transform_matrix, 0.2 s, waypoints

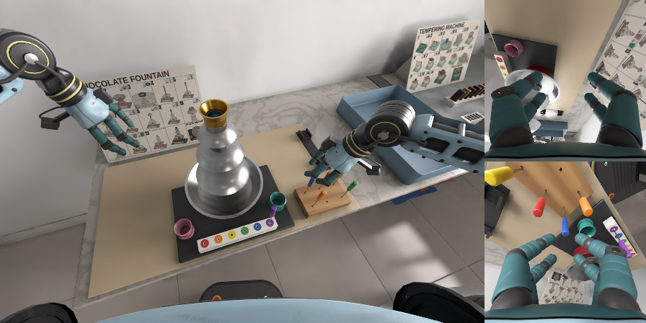R 418 -226 182, 16 29 -94, -86 51 1, 28, tips 18 -22 131, 19 22 130, -19 22 131, -19 -22 131. L 483 279 279, 11 -23 -97, 91 42 0, 65, tips 18 40 131, 19 -41 131, -19 -40 131, -19 40 131. Base. Head -3 54. Camera 126 -3 642, 59 -3 -81, -5 -100 0
right matrix: -0.485 -0.860 0.160 0.418 -0.811 0.510 0.286 -0.226 -0.328 0.009 -0.945 0.182; gripper: 0.028; thumb: 0.018 -0.022 0.131; index: 0.019 0.022 0.130; middle: -0.019 0.022 0.131; ring: -0.019 -0.022 0.131
left matrix: -0.406 0.907 0.107 0.483 0.877 0.420 -0.233 0.279 -0.257 -0.001 -0.967 0.279; gripper: 0.065; thumb: 0.018 0.040 0.131; index: 0.019 -0.041 0.131; middle: -0.019 -0.040 0.131; ring: -0.019 0.040 0.131
base: 0.000 0.000 0.000
head: -0.047 0.941

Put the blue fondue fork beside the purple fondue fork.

right matrix: -0.482 -0.860 0.167 0.419 -0.814 0.510 0.277 -0.223 -0.324 -0.002 -0.946 0.174; middle: -0.019 0.021 0.131; ring: -0.019 -0.021 0.131
left matrix: -0.407 0.907 0.105 0.483 0.877 0.420 -0.234 0.279 -0.256 -0.003 -0.967 0.279
head: -0.049 0.941
